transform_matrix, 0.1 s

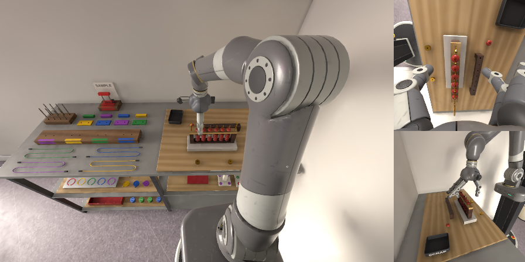R 564 46 213, 6 -1 -100, 99 -14 6, 114, tips 0 -73 176, 30 125 157, 0 64 178, -30 123 159. Base. Camera 16 145 773, 65 -10 -76, -15 -99 0
matrix: 0.141 0.988 0.061 0.564 0.990 -0.140 -0.010 0.046 -0.001 0.062 -0.998 0.213; gripper: 0.114; thumb: 0.000 -0.073 0.176; index: 0.030 0.125 0.157; middle: 0.000 0.064 0.178; ring: -0.030 0.123 0.159
base: 0.000 0.000 0.000

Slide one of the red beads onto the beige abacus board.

matrix: 0.140 0.989 0.057 0.558 0.990 -0.140 -0.005 0.056 0.003 0.057 -0.998 0.211; gripper: 0.097; thumb: 0.000 -0.065 0.176; middle: 0.000 0.052 0.178; ring: -0.030 0.125 0.156
